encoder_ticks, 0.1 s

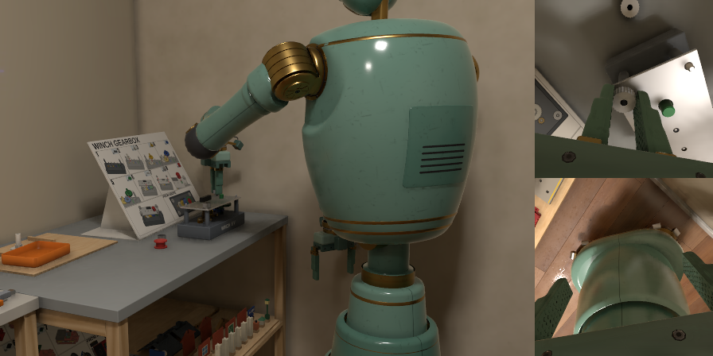R joints 4 2 -42 90 34 -107 76, 283 -39 683, 0 0 -100, 0 -100 0, 110. L joints 58 24 -48 74 94 -125 167, 553 207 904, 0 0 -100, -100 1 0, 21. Torso joints 363. Base. Camera -1011 868 1202, 87 -47 -15, -47 -88 0
2099,2070,1565,3076,2440,833,2917,110,2710,2317,1502,2892,3116,621,3953,21,363,0,0,2048

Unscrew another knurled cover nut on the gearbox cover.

2098,2070,1565,3076,2440,834,2917,110,2710,2316,1502,2892,3117,620,3949,34,363,0,0,2048
